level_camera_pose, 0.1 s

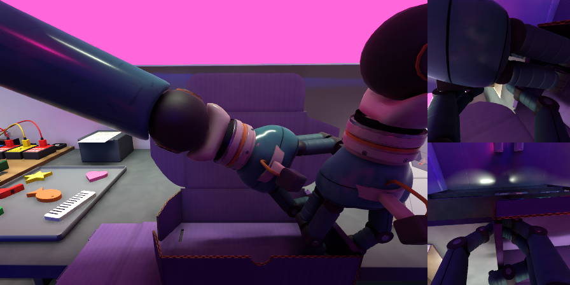R 154 214 217, -4 99 14, -100 -4 0, 6, tips 0 -13 144, 12 10 145, -12 10 146. L 170 148 266, 90 42 10, -42 91 -6, 37, tips 0 21 143, 12 -34 146, -12 -33 146. Base. Head 0 17. Camera 247, 0 29 96, 100 0 0
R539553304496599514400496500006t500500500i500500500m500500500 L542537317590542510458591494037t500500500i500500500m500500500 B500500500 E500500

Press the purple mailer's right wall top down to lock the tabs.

R539553304496599514400496500000t500504498i500494498m500496498 L542542317590542511458591494085t500548500i500499500m500499500
